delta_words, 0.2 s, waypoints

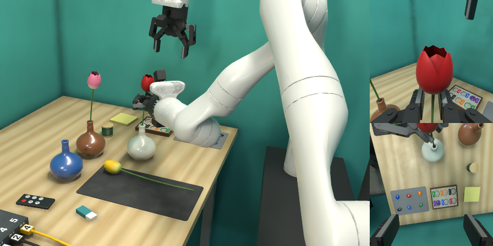R -24 304 1192, -6 100 -2, -90 -5 43, 85. L -84 410 1058, -44 13 89, 90 2 44, 20. Camera 617, 3 41 91, 100 -6 0

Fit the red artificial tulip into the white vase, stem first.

L right 2 near 4 open 40
